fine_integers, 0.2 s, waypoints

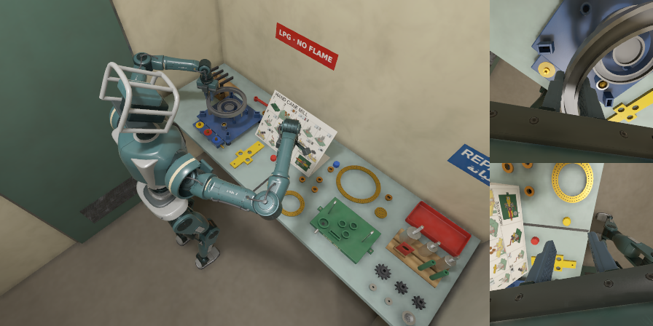R 415 -379 1173, 0 0 -100, -95 -33 0, 46. L 502 260 1047, -1 1 -100, 48 -88 -1, 22. Base. Camera -160 -761 2153, 37 41 -83, 73 -69 -2
41519,-37903,117312,25587,-18221,72,4629,50191,25984,104708,-30378,-7708,99,2181,0,0,0

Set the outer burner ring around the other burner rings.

41501,-37896,117337,25591,-18225,78,4629,49737,24636,104708,-29373,-11268,31,43,12,6,-1
